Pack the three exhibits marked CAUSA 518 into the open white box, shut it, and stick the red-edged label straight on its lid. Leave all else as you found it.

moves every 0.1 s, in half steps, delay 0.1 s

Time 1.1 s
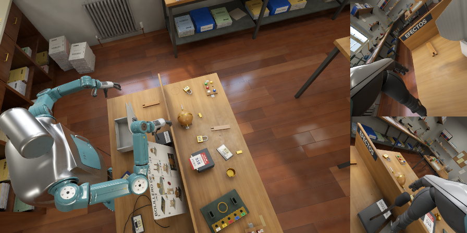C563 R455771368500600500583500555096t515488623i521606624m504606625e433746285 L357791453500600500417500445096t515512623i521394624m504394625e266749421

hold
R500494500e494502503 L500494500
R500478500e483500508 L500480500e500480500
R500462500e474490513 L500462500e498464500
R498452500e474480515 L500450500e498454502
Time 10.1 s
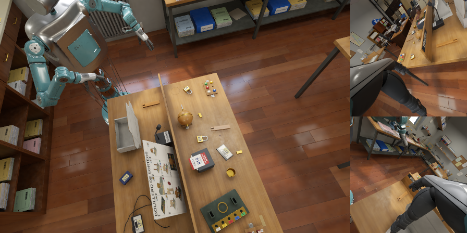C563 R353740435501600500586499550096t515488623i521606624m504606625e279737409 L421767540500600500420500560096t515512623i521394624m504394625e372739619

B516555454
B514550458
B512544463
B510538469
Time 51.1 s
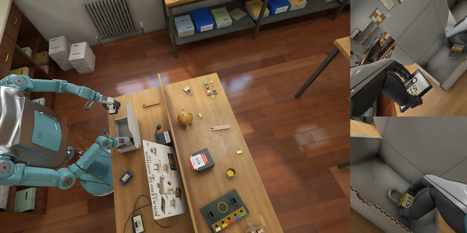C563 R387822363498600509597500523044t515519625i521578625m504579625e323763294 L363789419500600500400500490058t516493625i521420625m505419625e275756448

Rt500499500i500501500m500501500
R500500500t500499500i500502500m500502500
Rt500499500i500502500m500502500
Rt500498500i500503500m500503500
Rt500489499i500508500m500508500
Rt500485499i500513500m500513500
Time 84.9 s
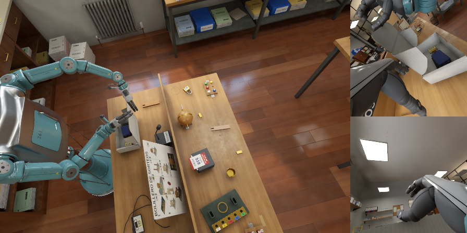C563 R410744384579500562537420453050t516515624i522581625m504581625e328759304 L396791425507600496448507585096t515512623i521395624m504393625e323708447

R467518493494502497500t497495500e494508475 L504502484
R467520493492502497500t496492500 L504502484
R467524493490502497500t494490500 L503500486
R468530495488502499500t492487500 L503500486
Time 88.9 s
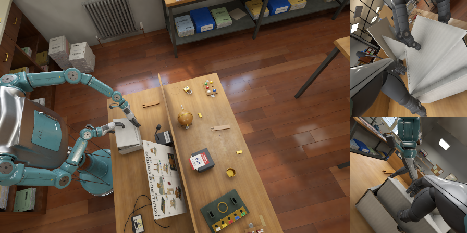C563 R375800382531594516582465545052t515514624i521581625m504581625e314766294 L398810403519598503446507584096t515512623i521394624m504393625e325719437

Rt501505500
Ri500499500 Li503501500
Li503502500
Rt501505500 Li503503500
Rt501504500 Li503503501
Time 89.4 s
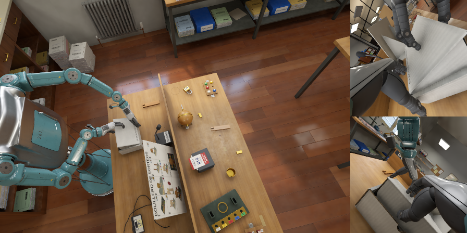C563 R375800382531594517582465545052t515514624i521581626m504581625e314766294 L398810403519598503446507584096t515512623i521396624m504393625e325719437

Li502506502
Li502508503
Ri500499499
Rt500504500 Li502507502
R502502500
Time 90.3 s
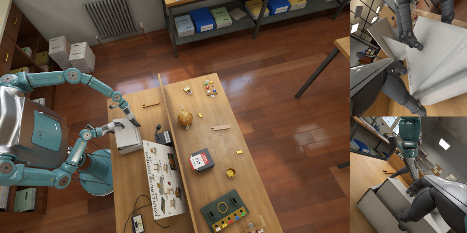C563 R373801382530594517582465545055t516513625i521582625m504583625e313767294 L399809403519598503446508584096t515512623i521402626m504393625e325719437

R482522498495500510500i500497500
R486524499493500513500i500497500m500499500 L498502500502502500500i501504501
R490524499492500515500t500505499i500496500m500498500
R494520499493500511500t500504500i500495500m500497500
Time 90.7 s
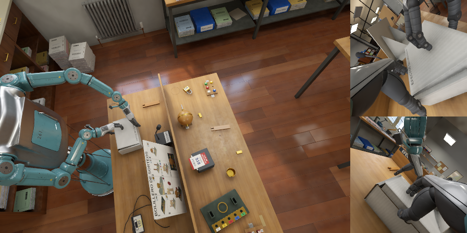C563 R370804381523596513584473546051t515517624i521581625m504584625e312767295 L398809403519598503447507584096t515512623i522405626m504393625e325719437

R496514500495500508500t500502500i500496500 Li500503501
R498508500497500506500i500497500 L498502502
hold
Li500502500
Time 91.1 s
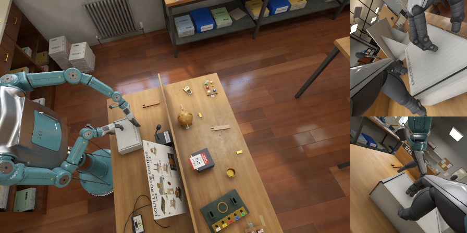C563 R369806381518598510586479547047t515519624i521579625m504583625e313767296 L398810403518598503447507585096t515512623i521405627m504393625e325719437

Rt500499500 Li500501500
Ri500499500
Rt500496500i500501500
Rt500496500
Rt500495500i500502500 Li501500500
Rt500497500i500502500
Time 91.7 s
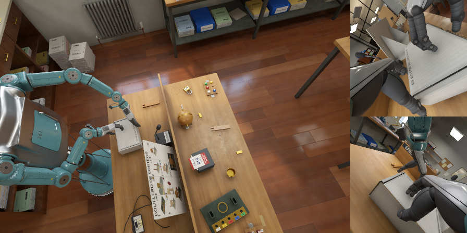C563 R369807381518598510586479547051t515515624i521579625m504583625e313767296 L398810403518598503447507585096t515512623i521405627m504393625e325719437

Rm501497500
hold
hold
Rm500497500
hold
Rm500496500 Li501500500
hold
hold
hold
Li500501500
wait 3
Li500501501
Rm500499500
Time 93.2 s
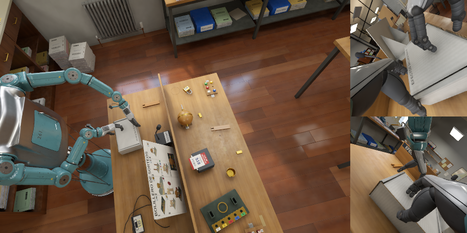C563 R369807381518598510586479547053t515513624i521581625m504580625e313767296 L398810403518598503447507585096t515512623i521404626m504393625e325719437

Li500501500
Li501499499
Li501498499
Li501498500
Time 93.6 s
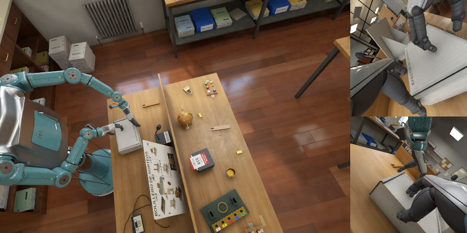C563 R369807381518598510586479547053t515513624i521581625m504580625e313767296 L398810403518598503447507585096t515512623i520404626m504393625e325719437

Li501498500
hold
hold
hold
Rm499500500
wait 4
Rm501500500
hold
Rm501501500
R500502500
Li500499499
hold
Li500499500
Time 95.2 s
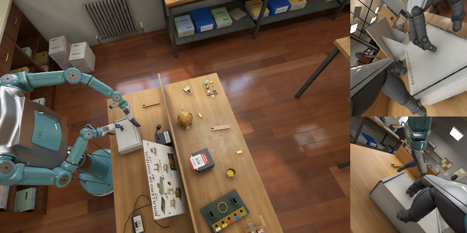C563 R369807381518598510586479547053t515513624i521581625m504581625e313767296 L398810403518598503447507585096t515512623i521402626m504393625e325719437

Li500502501
Li500504501
Li500502500
hold
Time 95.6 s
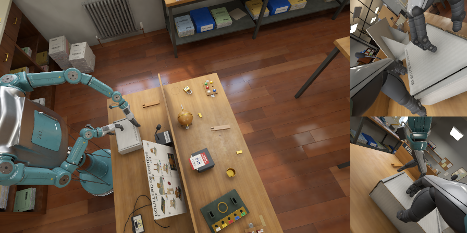C563 R369807381518598510586479547053t515513624i521581625m504581625e313767296 L398810403518598503447507585096t515512623i520403626m504393625e325719437

Rm499501501
hold
Li501501500
Li501502501
hold
Rm500501500 Li500503501
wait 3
Rm501501501
hold
Li501501500
hold
hold
Li501502501
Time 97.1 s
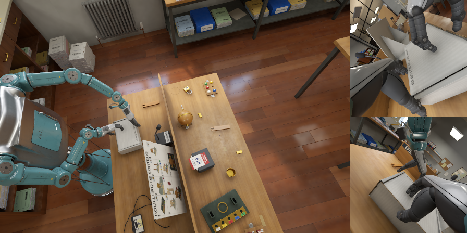C563 R369807381518598510586479547053t515513624i521581625m505581625e313767296 L398810403518598504447507585096t515512623i521404627m504393625e325719437

hold
Rm500502500
Li501500500
hold
Rm499502500 Li501499499
Li500499499
Rt500499500 Lt500498501i500499500m500501500
R500490500t500494500i500506500m500508501 L502492502t500489501i500504500m500506500
R498472498t500493500m500509501e509496495 L504476504t500484501i500509500m500512500
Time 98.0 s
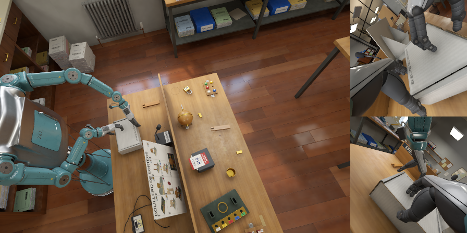C563 R369807381518598510586479547054t515513624i521581625m504582625e313767296 L398810403518598503447507585096t515511623i521402626m504394625e325719437

R497446490m500505500e513496489 L503454512t500489500m500512500
R494426477i500502500m500500499e512498483 L496434520t500490500i500508499m500512500
R499428456500506504500t500499500e509498475 L474432521500498504500t500504500i500508499m500512500
R505444428497516512500e512496465 L445440523497494508500i500510499m500512500
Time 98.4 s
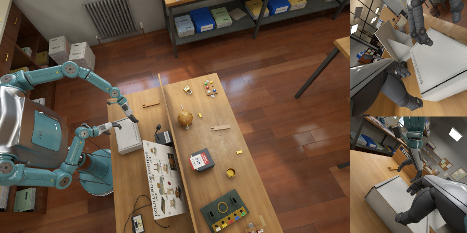C563 R368794377518598510586479547066t515506624i521587625m504588625e315766293 L397799406518598504447507585070t515496624i521414626m504408625e325710442

R509460410494520516500e515492453 L425450522497490510500i500510500m500512500
R512466403494520516500e513492447 L419454524497490510500i500505500m500511500
R514466399495518514500 L417456524497490512500i500504500m500505500
R512466399495518514500 L415458523497492512500t500499500i501500500m500501500
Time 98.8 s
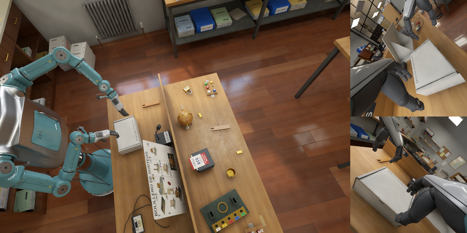C563 R370785358509599505593490535066t515506624i521587625m504588625e317765284 L382788411512599503441505581064t515502624i521424625m504423625e320693454

R511470411495518514500 L426462520497492510500t500494501i500503500m500500499e456452540
R509476431497514512500 L442472514497494508500t500497500i500501500m500502500e458472536
R508482444497510508500e514486465 L454478513499496506500t500493500e463482530
R508482446497510508500e516484463 L458478514499496506500t500490499e461486530
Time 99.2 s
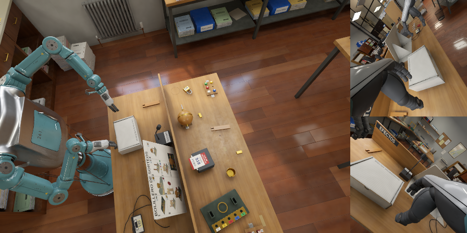C563 R372779341500600503597499525066t515506624i521587625m504588625e318763275 L367781415506600501437503577059t515499625i521426625m504424625e311682462

R509476429497514510500e512484461 L448474515499494508500t500489500m500501500e448488537
R513468411497516512500 L438466516497492508500t500488500e433490543
R512468405495516514500 L444470514497494506500t500497500i500502500m500501500e436500540
R511470409495516514500 L463480510500496504500t500493499i500506499m500503499e451508529
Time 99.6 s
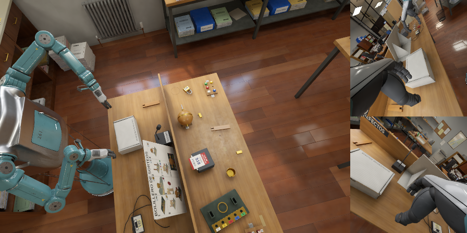C563 R374774324493600501599507515066t515506624i521587625m504588625e321759265 L355774419502600500433501574046t515486625i521426625m504425625e299679470

R509476429497514510500 L481492506t500497500i501500500m500501500e472508515
R507484450497510508500 L494498501t500496500i500501500
R505490472498506504500 L500500500500500502500t501491499i500503500m500502500
L500500500t500498500i500498500m500499500
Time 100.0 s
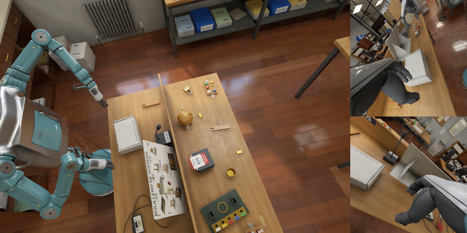C563 R375769310486599500599514505066t515506624i521587625m504588625e321756258 L351772419500600500432500574040t515482624i521428625m504427625e292680474

hold
hold
hold
B500503498
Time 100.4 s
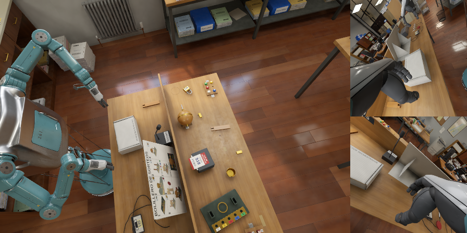C563 R375769310486599500599514505066t515506624i521587625m504588625e322756258 L351773420500600500432500573039t515480624i521426625m504426625e292680474

B499509495
B499516491
B499524486
B498531482
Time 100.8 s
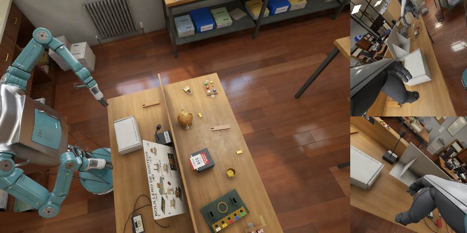C563 R373769312486599500599514503066t515506624i521587625m504588625e319756260 L351772422500600500434500575039t515480624i521426625m504426625e293680477

B497537478
B497543475
B498549472
B498553469
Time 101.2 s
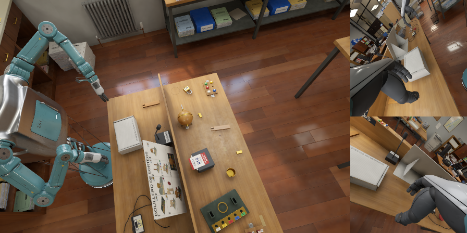C563 R364769321486599501599514496066t515506624i521587625m504588625e308756273 L351772433500600500439500579039t515480624i521426625m504426625e297680490

B497558466
B497562463
B497565462
R500500502 B498567461
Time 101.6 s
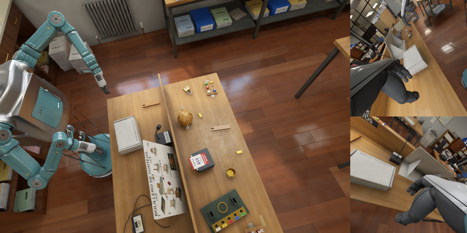C563 R354769337487599502598514485066t515506624i521587625m504588625e293756294 L352772449500600500448500586039t515480624i521426625m504426625e305680511

B498569460
B497569459
B497569459
B497569459
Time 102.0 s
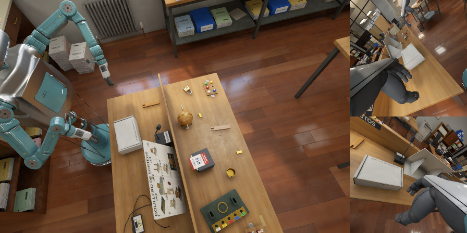C563 R344769356487599504595514473066t515506624i521587625m504588625e278756320 L356773468500600500459500591039t515480624i521426625m504426625e317680535

B497568460
B498566461
B498563463
B497559465
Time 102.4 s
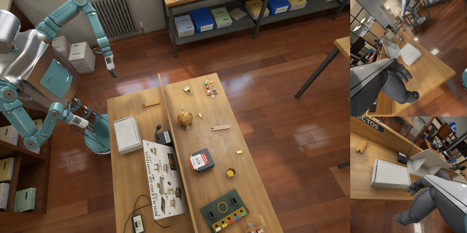C563 R336769376488599505591514461066t515506624i521587625m504588625e266756349 L362773485500600500471500596039t515480624i521426625m504426625e331680557

B497554468
B497550471
B498545474
B498539477
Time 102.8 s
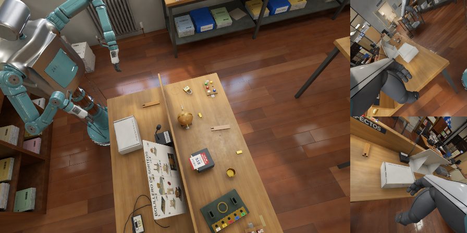C563 R331769392488599507587514453066t515506624i521587625m504588625e259756373 L369772498500600500480500598039t515480624i521426625m504426625e345680573

B498532481
B498525485
B499518489
B499511493
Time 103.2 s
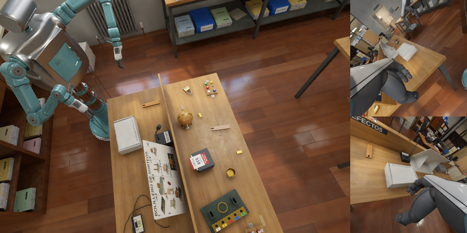C563 R330769401488599507584514448066t515506624i521587625m504588625e257756388 L373773505500600500486500599039t515480624i521426625m504426625e355680582

B500505497
B502504498
B504509495
B507516491
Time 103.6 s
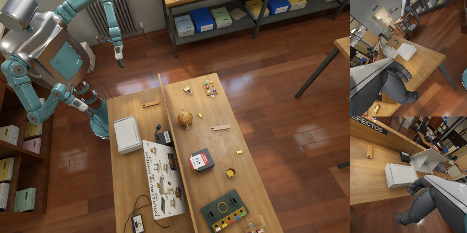C563 R330769402489599508584514447066t515506624i521587625m504588625e256756391 L374772506500600500487500599039t515480624i521426625m504426625e357680584

B510523488
B513530484
B516535480
B519540477
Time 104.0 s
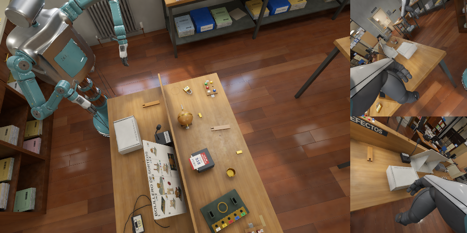C563 R334769409489599508581514443066t515506624i521587625m504588625e260756399 L383772510500600500491500600039t515480624i521426625m504426625e368680588

B522545475
B524550473
B525553470
B527556468
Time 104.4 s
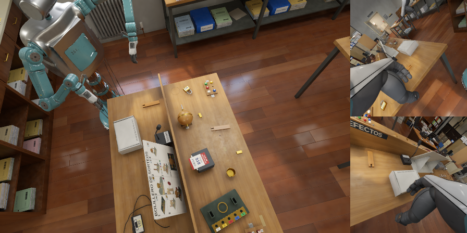C563 R344769419490599509576514437066t515506624i521587625m504588625e269756414 L401772516500600500499500600039t515480624i521426625m504426625e391680595

B528559467
B529561466
B530562464
B531563464
